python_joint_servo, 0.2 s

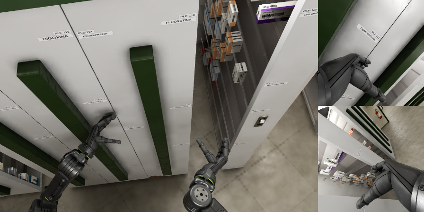R joints 27 121 2 132 -117 69 6, 454 -402 1414, 99 8 -10, 3 -91 -42, 81, tips 13 -10 103, 18 89 104, 3 90 105, -11 90 102, -24 88 86. L joints 57 15 -37 107 36 -51 98, 571 -74 1330, 14 -98 -12, -99 -13 -11, 81, tips 13 10 103, 18 -89 104, 3 -89 105, -11 -90 102, -24 -88 86. Torso joints 815. Camera 161 -265 2375, 42 2 -91, -11 -99 -7
right.servo_j([0.465, 2.111, 0.035, 2.300, -2.038, 1.206, 0.108])
right.gripper.move(0.081)
right.move_thumb(0.013, -0.010, 0.103)
right.move_index(0.018, 0.089, 0.104)
right.move_middle(0.003, 0.090, 0.105)
right.move_ring(-0.011, 0.090, 0.102)
right.move_little(-0.024, 0.088, 0.086)
left.servo_j([0.995, 0.254, -0.644, 1.869, 0.631, -0.883, 1.713])
left.gripper.move(0.081)
left.move_thumb(0.013, 0.010, 0.103)
left.move_index(0.018, -0.089, 0.104)
left.move_middle(0.003, -0.089, 0.105)
left.move_ring(-0.011, -0.090, 0.102)
left.move_little(-0.024, -0.088, 0.086)
torso.move(0.815)

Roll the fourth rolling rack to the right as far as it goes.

right.servo_j([0.472, 2.102, 0.017, 2.312, -2.057, 1.207, 0.117])
left.servo_j([0.982, 0.255, -0.647, 1.872, 0.623, -0.873, 1.711])
torso.move(0.790)
